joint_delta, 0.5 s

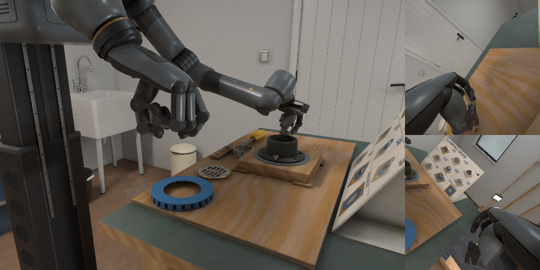R joints 80 86 -98 123 -131 41 -112, 483 -203 204, 0 0 -100, 99 16 0, 9, tips 17 29 107, 25 64 109, 6 44 75, -13 40 67. L joints 21 29 -28 69 -8 -91 89, 563 427 62, -18 20 -96, -33 -94 -13, 1, tips 17 -33 107, 25 -56 109, 6 -45 65, -13 -42 58. Torso joints 858. Base. Camera 690 -535 319, -41 87 -27, 91 42 0

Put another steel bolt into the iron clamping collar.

R500500500500500500500501t500500500i500500500m500500500r500500500 L277488579839466520591499t501496499i500504498m500500501r500501500 B500500500
